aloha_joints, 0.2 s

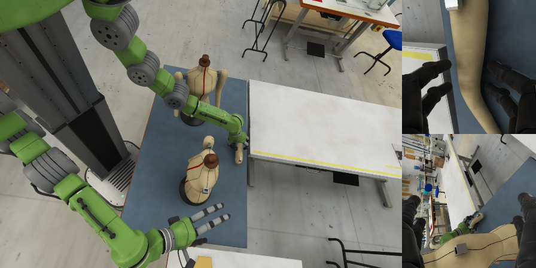R joints 2 -6 86 19 77 -76 118, 676 -28 376, 52 73 -44, 0 -52 -86, 126, tips 18 -74 147, 18 74 147, -18 74 147, -18 -74 146. L joints 27 25 12 39 13 -61 17, 604 479 37, 34 23 -91, -82 -40 -41, 48, tips 19 32 147, 18 -32 147, -18 -32 147, -18 32 147. Torso joints 835. Base. Camera 592 -143 1049, -18 46 -87, 79 59 15
[0.476, 0.438, 0.209, 0.682, 0.229, -1.058, 0.303, 0.38, 0.019, 0.032, 0.147, 0.018, -0.032, 0.147, -0.018, -0.032, 0.147, -0.018, 0.032, 0.147, 0.032, -0.111, 1.498, 0.332, 1.345, -1.327, 2.063, 1.00, 0.018, -0.074, 0.147, 0.018, 0.074, 0.147, -0.018, 0.074, 0.147, -0.018, -0.074, 0.146, 0.835, 0.000, 0.000, 0.000]

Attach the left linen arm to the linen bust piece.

[0.476, 0.506, 0.150, 0.614, 0.205, -0.985, 0.284, 0.16, 0.019, 0.021, 0.147, 0.018, -0.021, 0.147, -0.018, -0.022, 0.147, -0.018, 0.021, 0.147, 0.032, -0.111, 1.498, 0.332, 1.346, -1.327, 2.063, 1.00, 0.018, -0.074, 0.147, 0.018, 0.074, 0.147, -0.018, 0.074, 0.146, -0.018, -0.075, 0.147, 0.835, 0.000, 0.000, 0.000]
